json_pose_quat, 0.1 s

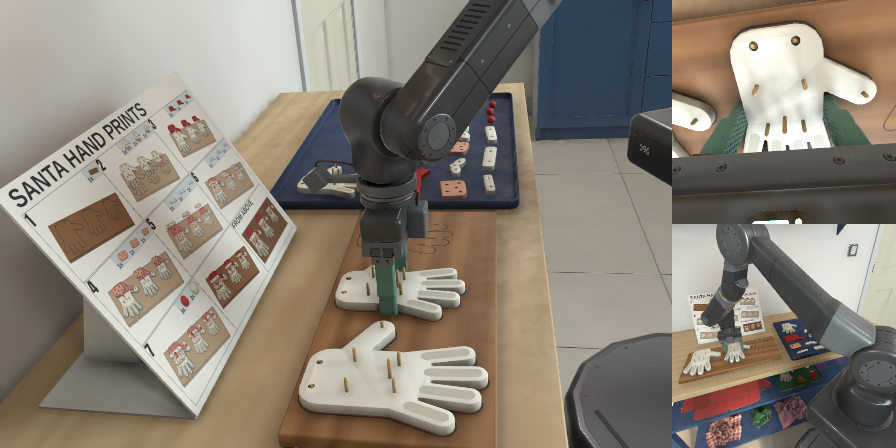R 661 145 33, 0 0 -100, -44 -90 0, 73. Base. Camera 837 841 497, -14 -88 -46, -97 21 -10
{"arm": {"position": [0.661, 0.145, 0.033], "rotation": [0.002, -0.974, 0.224, -0.001], "gripper": 0.073}, "base": [0.000, 0.000, 0.000]}

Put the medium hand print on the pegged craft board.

{"arm": {"position": [0.660, 0.145, 0.033], "rotation": [0.001, -0.974, 0.226, 0.000], "gripper": 0.088}}
